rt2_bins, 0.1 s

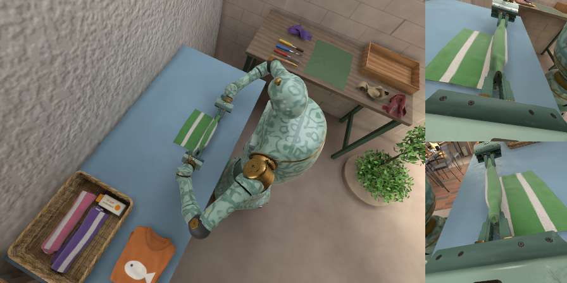R 376 -106 48, 0 89 -45, 100 1 2, 13. L 378 137 49, 0 -90 -44, -100 2 -3, 13. Base. Camera 232 576 1148, 9 -43 -90, -90 -43 12

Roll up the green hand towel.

0 134 128 135 135 128 128 239 134 128 134 122 128 128 240 128 128 128
